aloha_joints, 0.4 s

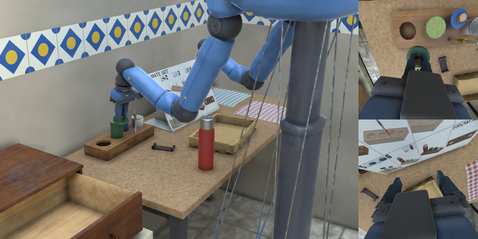R joints 5 24 90 0 -105 -2, 603 -260 180, 17 -1 -99, -5 -100 0, 94. L joints 6 19 98 2 -106 -8, 576 261 180, 20 -1 -98, -4 -100 0, 18. Torso joints 754. Base. Camera -860 1402 866, 65 -67 -36, -72 -69 0
[0.105, 0.337, 1.705, 0.032, -1.846, -0.135, 0.20, 0.087, 0.422, 1.574, 0.005, -1.825, -0.033, 1.00, 0.754, 0.000, 0.000, 0.000]

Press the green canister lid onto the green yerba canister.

[0.019, 0.520, 1.437, 0.015, -1.749, -0.054, 0.00, 0.087, 0.420, 1.579, 0.005, -1.827, -0.033, 1.00, 0.754, 0.000, 0.000, 0.000]
